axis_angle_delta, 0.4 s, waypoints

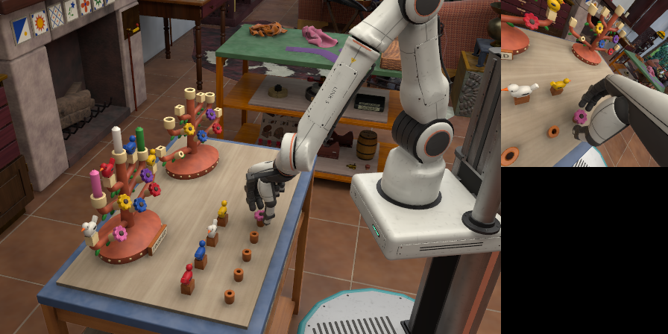R 451 -58 63, 0 -1 -100, 24 -97 1, 48, tips 22 31 176, 34 100 178, 9 101 178, -14 57 94, -30 56 85. Base. Camera 668 1028 879, -14 -84 -52, -99 15 3

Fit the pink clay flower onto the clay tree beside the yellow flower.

position: 0.1 0.0 -1.0; rotation: 0.42 -0.89 -0.16 0.3; gripper: 1.7; thumb: 0.0 1.2 0.0; index: 0.0 -0.9 0.0; middle: 0.0 -1.0 0.0; ring: 0.0 0.0 0.0; little: 0.0 0.0 -0.1
base: 0.0 0.0 0.0
